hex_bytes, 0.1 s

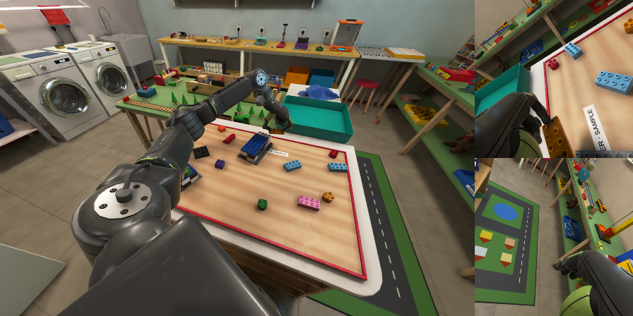R 567 232 -168, 0 100 0, 70 0 71, 96, tips 15 -12 123, 21 106 124, 4 106 125, -13 107 122, -28 104 102. L 164 398 558, 0 100 -1, -99 0 12, 29, tips 16 -17 108, 16 -78 109, 6 -44 63, -10 -41 57, -22 -41 51. Base. Head 44 45. Camera 486, 0 71 71, 100 0 0

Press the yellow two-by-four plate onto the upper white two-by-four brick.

8028048008008008000008008008008008008008008008008008008008008008007DC8898027FF7F0938D898008008008008008008007F37FA8017F27F0800800800800800800800800
